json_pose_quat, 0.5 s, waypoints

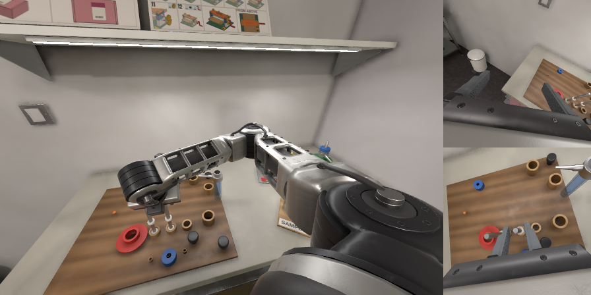R 441 -183 1009, 43 -29 -85, -56 -83 0, 30. L 450 247 1169, 82 -17 -54, -20 -98 1, 110. Base. Head -48 29. Camera 101 -67 1370, 59 -65 -48, -74 -67 0
{"right": {"position": [0.441, -0.183, 1.009], "rotation": [0.079, 0.920, -0.283, 0.260], "gripper": 0.030}, "left": {"position": [0.450, 0.247, 1.169], "rotation": [0.052, 0.874, -0.085, 0.476], "gripper": 0.110}, "base": [0.000, 0.000, 0.000], "head": [-0.834, 0.500]}

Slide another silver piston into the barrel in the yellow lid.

{"right": {"position": [0.441, -0.184, 1.024], "gripper": 0.000}}
